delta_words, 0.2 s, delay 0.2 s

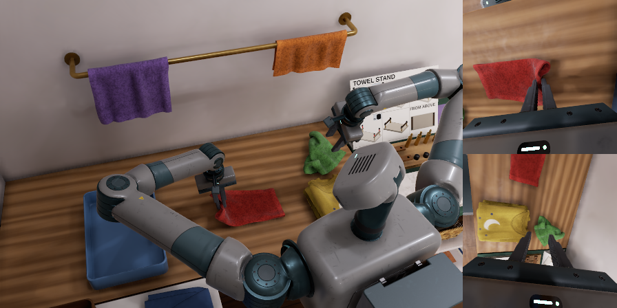R 341 1028 1018, -9 94 33, -25 -34 91, 46. L -40 1231 906, 10 99 3, -96 11 -25, 11. Base. Camera 2099, 0 73 68, 100 0 0

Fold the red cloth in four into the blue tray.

R right 0 L right 17 up 71 away 5 tipnear 1 tipleft 3 close 3
